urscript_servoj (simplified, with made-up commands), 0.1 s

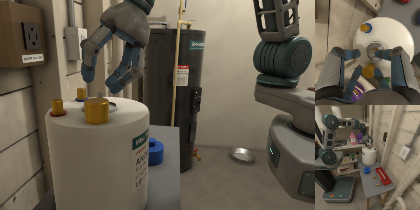R joints 49 -93 17 92 1 44 -137, 540 227 322, 34 31 -89, -94 5 -34, 58, tips 0 -38 157, 39 0 157, 0 39 157, -38 0 158. Torso joints 581. Camera 262 591 399, 36 -89 -29, -92 -38 4
servoj([0.8628, -1.6316, 0.2957, 1.6065, 0.0178, 0.7600, -2.3937])
rq_move(163)
set_thumb([0.000, -0.038, 0.157])
set_index([0.039, 0.000, 0.157])
set_middle([0.000, 0.039, 0.157])
set_ring([-0.038, 0.000, 0.158])
set_torso([0.581])

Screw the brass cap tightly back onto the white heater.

servoj([0.7148, -1.5252, 0.3599, 1.4585, 0.0357, 1.0040, -2.3888])
